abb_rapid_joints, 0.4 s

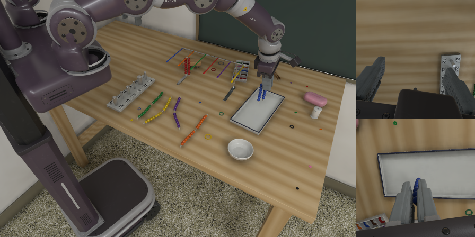R joints 28 71 13 43 -1 41 -133, 588 -466 920, 17 -10 -98, -95 -28 -14, 12. L joints -3 26 21 101 0 32 3, 443 167 1032, 0 0 -100, 0 -100 0, 94. Torso joints 818. Base. Camera -143 -786 1478, 47 53 -70, 73 -68 -3
T_ROB_R: MoveAbsJ [27.5,70.9,13.3,42.8,-0.6,41.4,-132.7], vmax, fine, tool0;
T_ROB_R: g_MoveTo 11.6;
T_ROB_L: MoveAbsJ [-3.1,25.7,21.2,101.0,0.0,32.0,3.1], vmax, fine, tool0;
T_ROB_L: g_MoveTo 94.0;
Set_torso [818.3];
Set_base [0.0,0.0,0.0];

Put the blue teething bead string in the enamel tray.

T_ROB_R: MoveAbsJ [28.6,74.6,14.8,41.9,-0.3,37.1,-134.0], vmax, fine, tool0;
T_ROB_R: g_MoveTo 0.0;
Set_base [0.3,0.1,0.0];
